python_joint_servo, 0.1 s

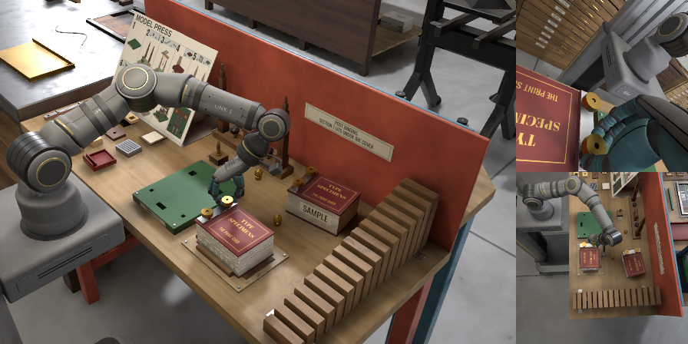R joints -1 65 -68 72 40 111 149, 374 -238 981, 0 0 -100, -83 55 0, 19, tips 13 23 104, 18 56 105, 3 54 105. Torso joints 592. Base. Camera -235 -948 1765, 56 57 -60, 72 -69 3
arm.servo_j([-0.023, 1.134, -1.183, 1.258, 0.706, 1.942, 2.606])
arm.gripper.move(0.019)
arm.move_thumb(0.013, 0.023, 0.104)
arm.move_index(0.018, 0.056, 0.105)
arm.move_middle(0.003, 0.054, 0.105)
torso.move(0.592)
base.move(0.000, 0.000, 0.000)

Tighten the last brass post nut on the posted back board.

arm.servo_j([-0.103, 1.109, -1.186, 1.314, 0.586, 1.840, 2.394])
arm.gripper.move(0.020)
arm.move_thumb(0.013, 0.022, 0.104)
arm.move_index(0.018, 0.057, 0.105)
arm.move_middle(0.003, 0.055, 0.105)
